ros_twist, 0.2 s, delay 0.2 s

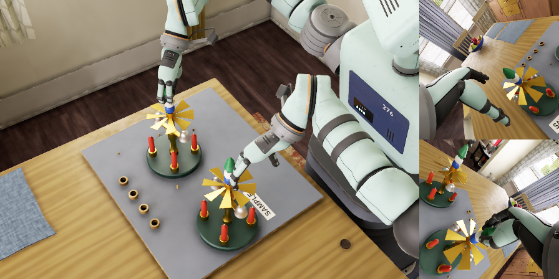R 509 -289 242, 8 -1 -100, 76 64 6, 11, tips 13 27 104, 20 49 105, 5 52 105. L 469 15 272, 0 0 -100, -100 0 0, 81, tips 13 10 103, 18 -89 104, 3 -90 105. Camera 827 469 1049, -32 -56 -76, -87 49 0

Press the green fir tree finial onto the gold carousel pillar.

right_twist: {linear: {x: -0.002, y: 0.003, z: 0.016}, angular: {x: 0.00, y: 0.00, z: 0.00}}
right_gripper: {position: 0.000}
right_thumb: {thumb_x: 0.003, thumb_y: 0.013, thumb_z: -0.007}
right_index: {index_x: -0.003, index_y: -0.007, index_z: -0.004}
right_middle: {middle_x: 0.000, middle_y: 0.000, middle_z: 0.000}
left_twist: {linear: {x: -0.005, y: 0.002, z: 0.003}, angular: {x: 0.00, y: 0.00, z: 0.00}}
left_gripper: {position: 0.081}
left_thumb: {thumb_x: 0.000, thumb_y: 0.000, thumb_z: 0.000}
left_index: {index_x: 0.000, index_y: 0.000, index_z: 0.000}
left_middle: {middle_x: 0.000, middle_y: 0.000, middle_z: 0.000}
